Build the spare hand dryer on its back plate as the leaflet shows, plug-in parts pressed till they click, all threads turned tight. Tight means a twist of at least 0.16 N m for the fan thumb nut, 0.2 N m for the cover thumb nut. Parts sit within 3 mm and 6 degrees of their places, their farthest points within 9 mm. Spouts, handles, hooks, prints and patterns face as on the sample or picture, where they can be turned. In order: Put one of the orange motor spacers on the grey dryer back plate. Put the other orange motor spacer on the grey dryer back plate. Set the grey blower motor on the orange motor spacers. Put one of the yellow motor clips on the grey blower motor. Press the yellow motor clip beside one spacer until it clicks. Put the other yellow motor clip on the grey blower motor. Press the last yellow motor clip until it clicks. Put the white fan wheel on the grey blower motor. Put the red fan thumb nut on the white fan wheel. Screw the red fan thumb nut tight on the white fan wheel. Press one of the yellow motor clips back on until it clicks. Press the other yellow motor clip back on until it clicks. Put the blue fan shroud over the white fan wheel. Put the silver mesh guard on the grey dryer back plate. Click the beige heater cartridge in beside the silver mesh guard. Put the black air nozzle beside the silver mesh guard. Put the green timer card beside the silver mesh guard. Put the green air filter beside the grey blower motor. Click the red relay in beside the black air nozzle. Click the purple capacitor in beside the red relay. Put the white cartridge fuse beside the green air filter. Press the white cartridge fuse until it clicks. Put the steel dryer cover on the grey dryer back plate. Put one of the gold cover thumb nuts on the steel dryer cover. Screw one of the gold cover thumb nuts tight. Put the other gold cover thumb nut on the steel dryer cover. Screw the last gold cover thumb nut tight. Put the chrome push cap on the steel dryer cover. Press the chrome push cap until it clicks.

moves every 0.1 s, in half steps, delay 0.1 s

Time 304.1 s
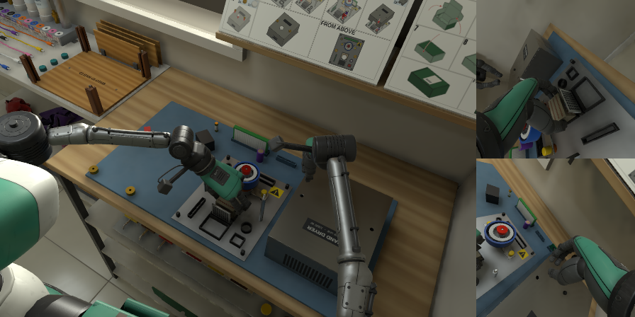C549 R551664378501600500518500598010t515534624i524560625m506560626r490541566l479539559e542633272 L504694377514597522415500553055t515489624i524419626m507419625r490457556l478458551e395640376

Lt500505500m500495500r500501502l500502504
Lt500503501m500497501r500502506l500501503
Lt500499500m500499500r500501504l501501506
Lr500503504l501501504
Lr500502503l501501504
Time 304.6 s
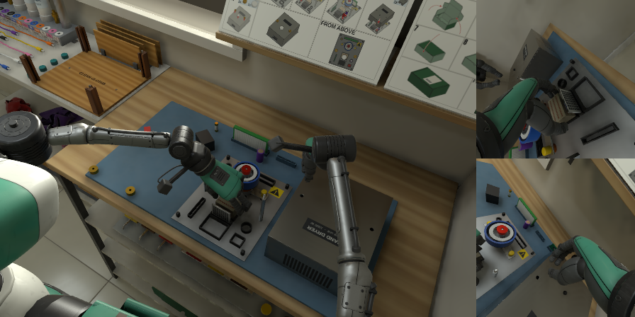C549 R551665378501600500518500598010t515534624i524560625m506560626r490541566l479539559e542633272 L504694377514597522415500553064t514493624i524415626m507414625r490459561l479460556e395640376

Lr500501503l500500502
Lr500500502
Lr500500502l500500501
R499500501t500497500i500503500m500503500 L500498500r500499502
R491500508500498500500t500491500i500508500m500508500 L500488500e501486499
R478502518500494500500t500486500i500513500m500513500 L499472501
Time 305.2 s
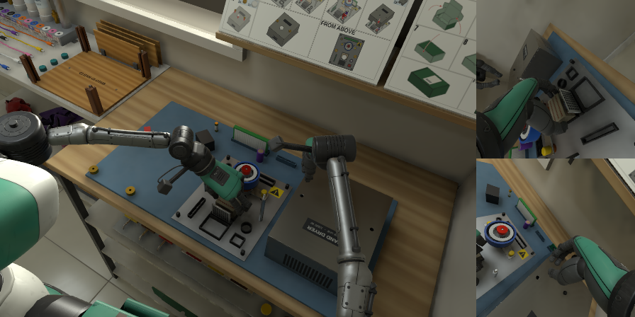C549 R551665379501600500518500598013t515533624i524561625m506561625r490541566l479539559e542633273 L504694377513597522415500553063t515492624i524414626m507414625r490460565l479461560e395639376

R460504533500488500500t500483500i500517500m500517500 L491446503500496500500
R442508549500484500500t500482500i500518500m500518500 L481428507497492500500
R429510562500480500500t500484500i500516500m500516500 L459430517496480501500
R422512569500478500500 L436446525491470503500e433450514
R419512571501478501500 L423456532491464503500e422454513
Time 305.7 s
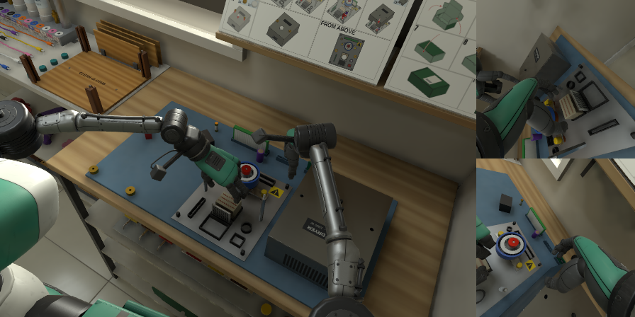C549 R538667390500600500504500600061t515509624i524585626m506585626r490541566l479539559e541631285 L498679380511597521410500544063t515492624i524414626m507414625r490460566l479461560e386629378

R419514571501478501500 L421460533491462503500e422458508
R420518570500478500500 L423466532491462503500e424466504
R420524567500478500500 L423468532491462503500e426464498
R422530566501478501500e467502573 L421474530491462503500
R425530566503478500500 L421474533491462503500
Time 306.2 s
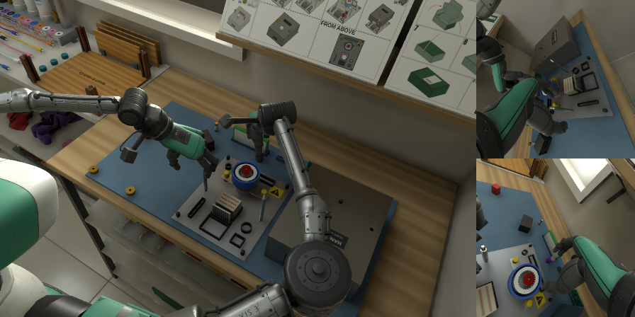C549 R517672409500600499484501599067t515506624i524588625m506588626r490541566l479539559e534630305 L477670388503599516401502511063t515492624i524414626m507414625r490460566l479461560e366620379

R425534566503480500500 L421478533491462503500
R423542564500480500500 L421484530490462501500
R426542565500480500500 L423486532492464500500
R428542563503480500500 L421492533492464500500
R432540559503482500500 L421494533492462500500e433494478
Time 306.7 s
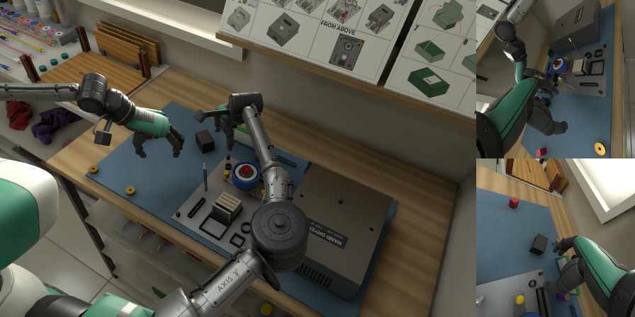C549 R498682426500600499466501594067t515506624i524588625m506588626r490541566l479539559e520636324 L456665396499600509403501478063t515492624i524414626m507414625r490460566l479461560e348618376

R439536552501484501500 L421496530493462498500e440496477
R457524538500488500500 L423496529493464498500e440504477
R473514523501492499500 L428498529493466498500e445506477
R488506511 L444498523493474498500
L464498515496482501500
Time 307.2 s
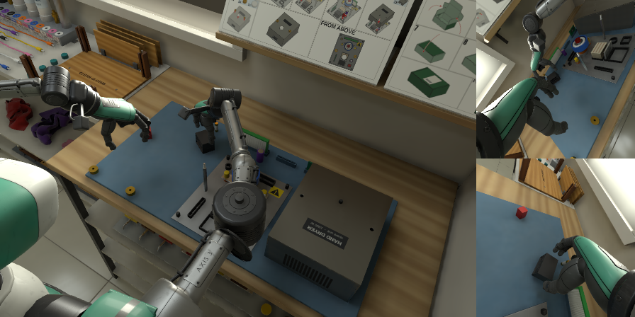C549 R486689437500600500455500589067t515506624i524588625m506588626r490541566l479539559e508640334 L437665404500600501415501447063t515492624i524414626m507414625r490460566l479461560e333619370

L484498507499492501500
L496500501
hold
hold
hold
L500498500
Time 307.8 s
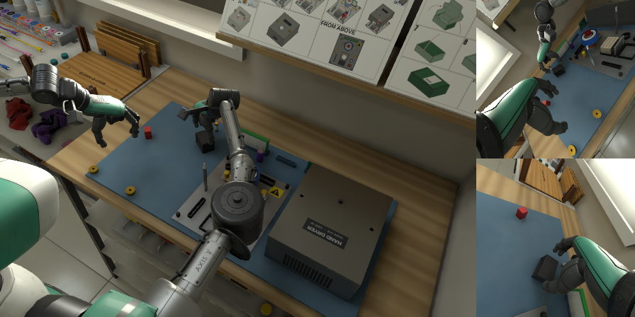C549 R486689437500600500455500589067t515506624i524588625m506588626r490541566l479539559e508640334 L433665406500600500418500443063t515492624i524414626m507414625r490460566l479461560e331619369

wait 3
R503506497
R503512494
R503518494
R502522496
R501522499500498500500
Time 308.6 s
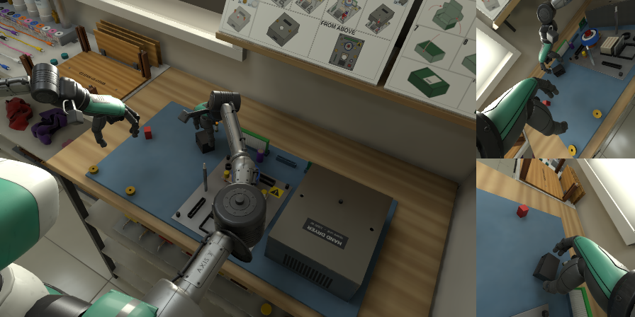C549 R487692436500600500455500589067t515506624i524588625m506588626r490541566l479539559e509642333 L433665405500600500418500443063t515492624i524414626m507414625r490460566l479461560e331619369

R500518500
hold
hold
hold
Rt500506500i500495500m500495500
hold
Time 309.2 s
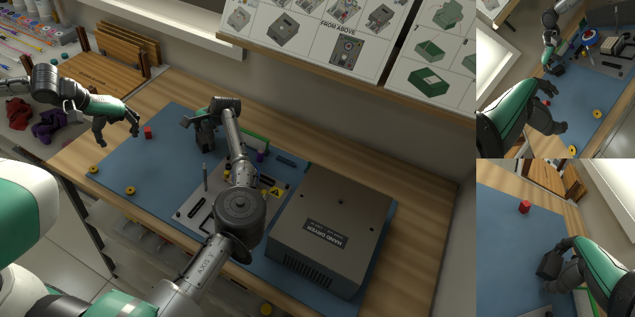C549 R487695436500600500455500589067t515506624i524588625m506588626r490541566l479539559e509643333 L433665405500600500418500443063t515492624i524414626m507414625r490460566l479461560e331619369

Rm500495500
Rt500505500i500495500m500495500
Ri500495500m500495500
Rt500504500i500495500m500495500
Rt500502500i500499500m500499500
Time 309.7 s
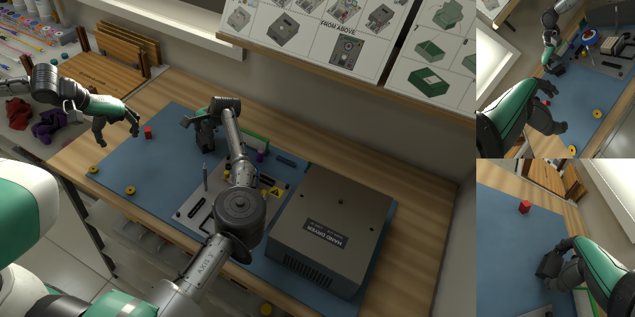C549 R487695436500600500455500589054t515512624i524581626m506581626r490541566l479539559e509643333 L433665406500600500418500443063t515492624i524414626m507414625r490460566l479461560e331619369

Rt501508500i500498500m500497499r500500499l500501499
Rt501514498i499495499m500495498r500500497l501500497
Rt501515498i499494499m500494498
Rt501515498i499492499m500492498r500500497l501501497
Rr500500497l501501497
hold
Rr500500497l500500498
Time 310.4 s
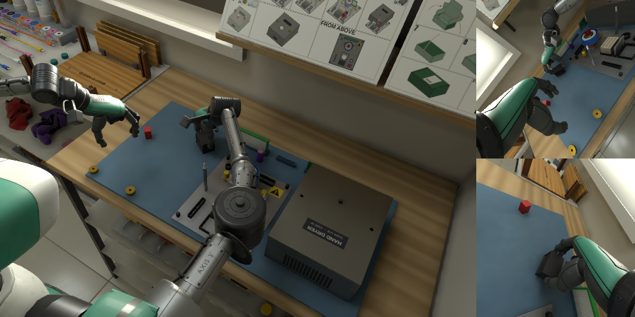C549 R487695436500600500455500589051t515514624i524580625m506580625r490541561l479540555e509643333 L433665406500600500418500443063t515492624i524414626m507414625r490460566l479461560e331619369

hold
R501494499t500515498r500501497l500500498
R501482499e500486500
R500460494e506474497
R500436486500498500500r500501498l500501499e514466489
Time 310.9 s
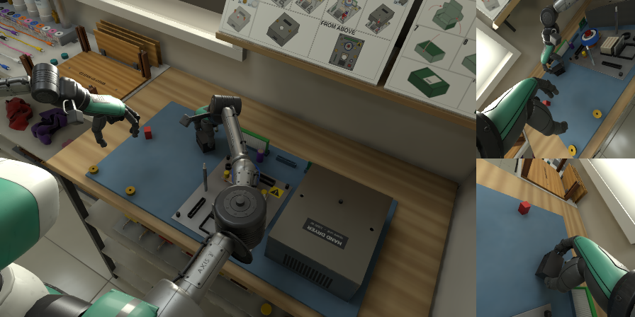C549 R487691436500600500455500589051t515514624i524580625m506580625r490541558l479540552e510641333 L433665406500600500418500443063t515492624i524414626m507414625r490460566l479461560e331619369

R505426465499494501500e533466474
R511424442500488500500e554466455
R513428424500484500500e562470444
R512428417499482501500r499501499l500501499e558472439
R511430415499482501500
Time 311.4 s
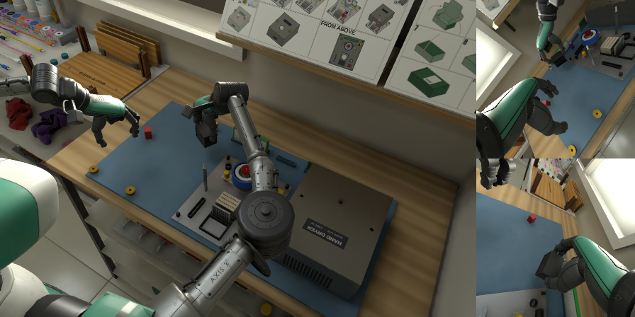C549 R489672421500600500445500584051t515514624i524580625m506580625r490542556l478541551e522632321 L433665405500600500418500443063t515492624i524414626m507414625r490460566l479461560e331619369

R512436414499482501500
R514444410499480501500
R514458404499478501500
R514478399499478501500e542498428
R516498394497478500500
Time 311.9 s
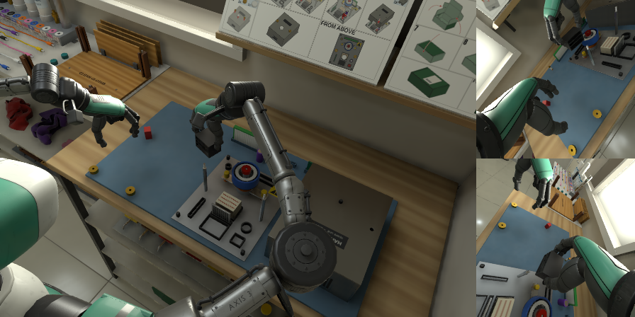C549 R492660397500600501432499573051t515514624i524580625m506580625r489543556l478542551e534630303 L433665406500600500418500443063t515492624i524414626m507414625r490460566l479461560e331619369

R516518394497478500500
R514534399499478501500
R514546404499478501500
R512548406499478501500
R511554418497482500500
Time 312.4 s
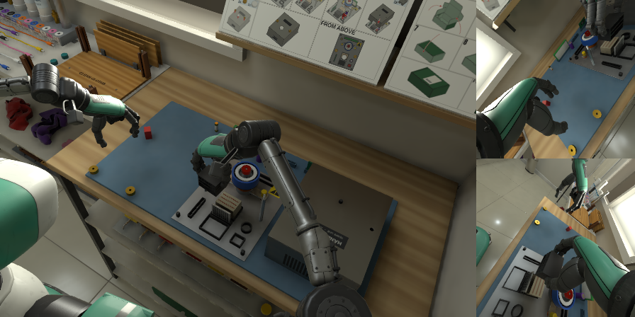C549 R495669371500600501419499559051t515514624i524580625m506580625r489543556l478542551e542637282 L433665406500600500418500443063t515492624i524414626m507414625r490460566l479461560e331619369

R507562438497488500500
R504568463499492501500
R502572484
R502564496
R500546500e500502500
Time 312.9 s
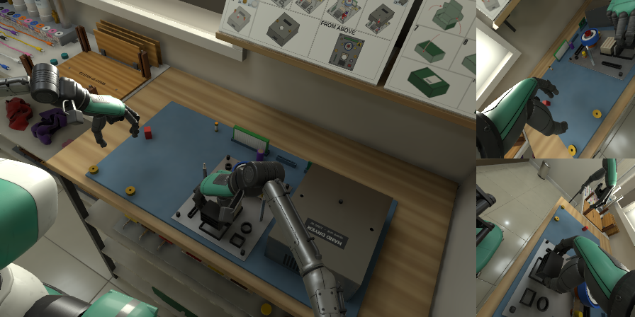C549 R497686362499600500415499553051t515514624i524580625m506580625r489543556l478542551e543642273 L433665406500600500418500443063t515492624i524414626m507414625r490460566l479461560e331619369

R499526499
hold
hold
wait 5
R500502503
R498504504500498500500
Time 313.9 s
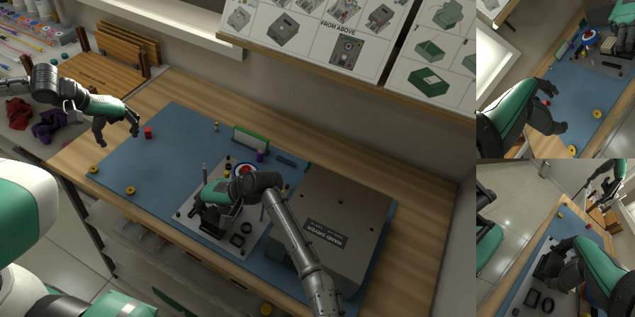C549 R496689362499600500415499553051t515514624i524580625m506580625r489543556l478542551e543642273 L433665405500600500418500443063t515492624i524414626m507414625r490460566l479461560e331619369

R498504504
R499504501
R500506500
R500506500
R500504500
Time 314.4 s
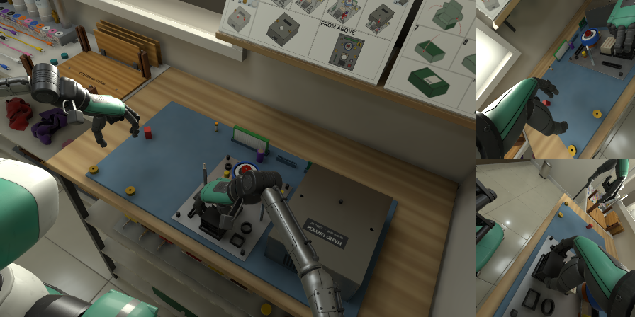C549 R496691363499600500415500553051t515514624i524580625m506580625r489543556l478542551e543642274 L433665406500600500418500443063t515492624i524414626m507414625r490460566l479461560e331619369

R500504500
hold
hold
hold
R499506499
R499510499
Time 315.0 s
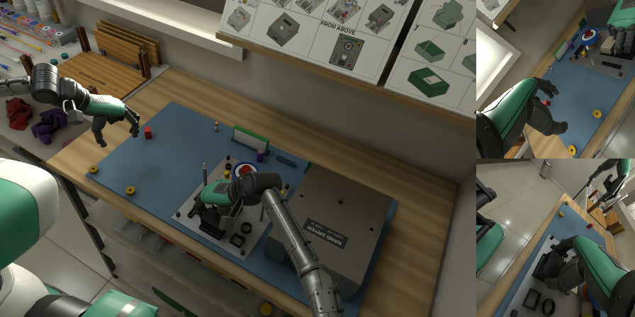C549 R496691363499600500415499553051t515514624i524580625m506580625r489543556l478542551e543642274 L433665405500600500418500443063t515492624i524414626m507414625r490460566l479461560e331619369

R500512500
R500508500
hold
hold
hold
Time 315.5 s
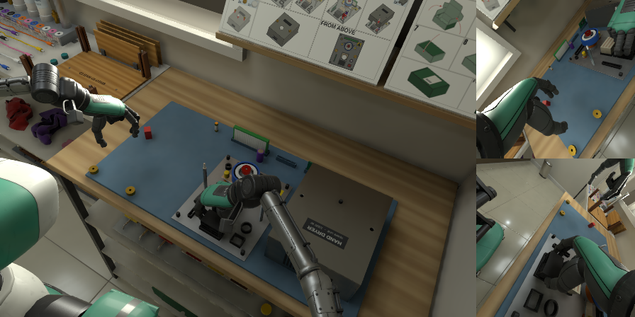C549 R496694363499600500415500553051t515514624i524580625m506580625r489543556l478542551e543643274 L433665405500600500418500443063t515492624i524414626m507414625r490460566l479461560e331619369

Rt500507500i500496500m500496500
Rt499500500i500499500m500499500
Rt500499500i500501500m500501500
Rt500499500i500502500m500502500
Rt500498500i500503500m500502500
Rt500498500i500503500m500503500
Rt500496500i500503500m500504500r500499504l500499503
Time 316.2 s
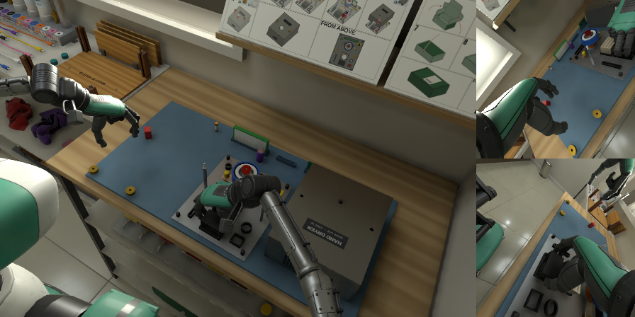C549 R496694363499600500415500553056t514511625i524583625m506583625r489543556l478542551e543643274 L433665405500600500418500443063t515492624i524414626m507414625r490460566l479461560e331619369

Rm500503500
Rr500498507l501498506
Rl501499504
Rr500500504l500500503
Rr500500502l500500502
